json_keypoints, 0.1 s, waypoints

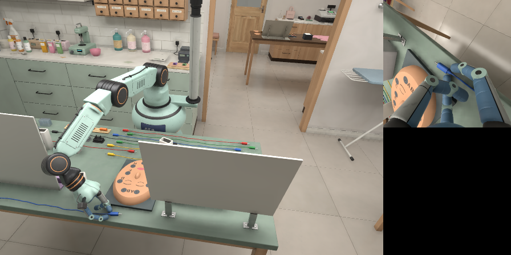R 666 -8 17, 2 59 -80, -3 -80 -60, 25, tips 0 29 102, 15 8 146, -14 8 146. Base. Camera 1192 331 755, -84 -8 -54, -12 99 4
{"arm": {"points": [662.8, -79.5, 113.8, 666.2, 9.9, 30.7, 665.0, -26.1, 4.1], "thumb": [0.0, 28.6, 102.5], "index": [15.3, 7.5, 145.8], "middle": [-13.5, 7.7, 145.5]}, "base": [0.0, 0.0, 0.000]}

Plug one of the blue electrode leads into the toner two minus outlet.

{"arm": {"points": [661.7, -77.6, 111.3, 665.0, 11.6, 28.2, 664.0, -23.8, 1.8], "thumb": [0.0, 28.4, 102.1], "index": [6.1, 5.4, 147.0], "middle": [-9.6, 5.7, 147.7]}, "base": [0.2, 0.1, 0.000]}
